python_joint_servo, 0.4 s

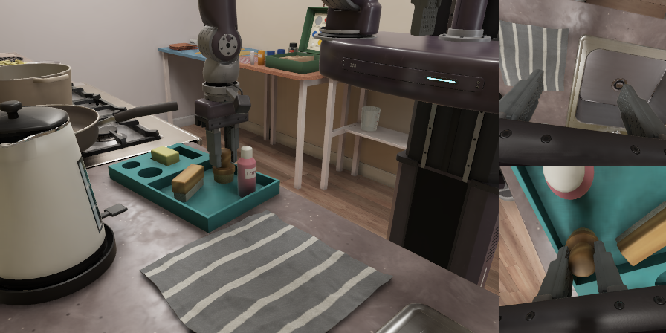R joints 13 38 25 119 -3 -2 80, 335 -252 968, 0 0 -100, 100 0 0, 30. L joints 1 -2 15 112 0 54 -1, 365 194 1248, 0 0 -100, 0 100 0, 94. Torso joints 874. Base. Camera 759 354 1276, -58 -71 -41, -78 63 0
right.servo_j([0.228, 0.666, 0.428, 2.077, -0.059, -0.028, 1.402])
right.gripper.move(0.030)
left.servo_j([0.019, -0.038, 0.270, 1.962, -0.001, 0.948, -0.018])
left.gripper.move(0.094)
torso.move(0.874)
base.move(0.000, 0.000, 0.000)

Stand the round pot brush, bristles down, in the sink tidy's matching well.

right.servo_j([0.228, 0.510, 0.449, 2.111, 0.002, 0.071, 1.350])
right.gripper.move(0.024)
left.servo_j([0.019, -0.022, 0.233, 1.983, -0.001, 0.947, -0.019])
torso.move(0.872)
